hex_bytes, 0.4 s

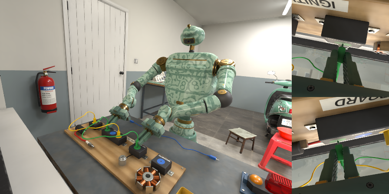R -185 349 690, -45 48 -76, 86 -1 -51, 12. L -6 349 545, -65 48 -59, 67 -1 -74, 12. Base. Camera 423, 2 24 97, 100 -7 0

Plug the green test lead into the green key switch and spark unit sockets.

86A804833800800800FFF865809832800800800FFE800800800
